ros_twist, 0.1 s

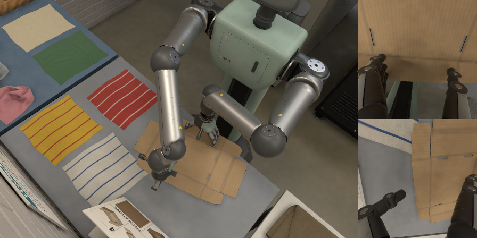R 589 6 92, -18 -3 -98, -96 -22 18, 110, tips 0 -32 129, 23 100 131, 0 96 133, -23 100 131. L 320 6 46, 0 0 -100, 21 -98 0, 126, tips 0 76 145, 23 -74 147, 0 -74 147, -23 -74 147. Base. Camera 917 223 1202, -44 -25 -86, -61 78 8

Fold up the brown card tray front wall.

right_twist: {linear: {x: 0.000, y: 0.000, z: 0.000}, angular: {x: 0.00, y: 0.00, z: 0.00}}
right_gripper: {position: 0.113}
right_thumb: {thumb_x: 0.000, thumb_y: 0.000, thumb_z: 0.000}
right_index: {index_x: 0.000, index_y: 0.000, index_z: 0.000}
right_middle: {middle_x: 0.000, middle_y: 0.014, middle_z: -0.009}
right_ring: {ring_x: 0.000, ring_y: 0.000, ring_z: 0.000}
left_twist: {linear: {x: -0.004, y: -0.004, z: -0.016}, angular: {x: 0.00, y: 0.00, z: 0.00}}
left_gripper: {position: 0.126}
left_thumb: {thumb_x: 0.000, thumb_y: 0.000, thumb_z: 0.000}
left_index: {index_x: 0.000, index_y: 0.000, index_z: 0.000}
left_middle: {middle_x: 0.000, middle_y: 0.000, middle_z: 0.000}
left_ring: {ring_x: 0.000, ring_y: 0.000, ring_z: 0.000}
cmd_vel: {linear: {x: 0.000, y: 0.000}, angular: {z: 0.00}}
